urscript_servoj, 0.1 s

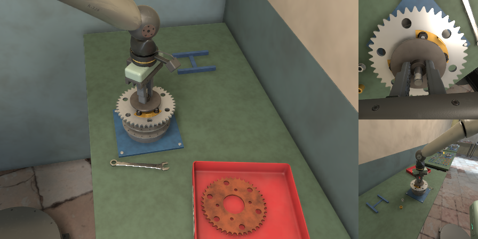R joints 10 32 17 96 -11 53 51, 577 20 138, 0 0 -100, -65 -76 0, 22. Torso joints 536. Camera 487 -669 777, 18 66 -73, 97 -22 4
servoj([0.1820, 0.5628, 0.2963, 1.6834, -0.1961, 0.9256, 0.8981])
rq_move(205)
set_torso([0.536])

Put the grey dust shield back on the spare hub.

servoj([0.1817, 0.5640, 0.2959, 1.6843, -0.1965, 0.9236, 0.8985])
rq_move(168)
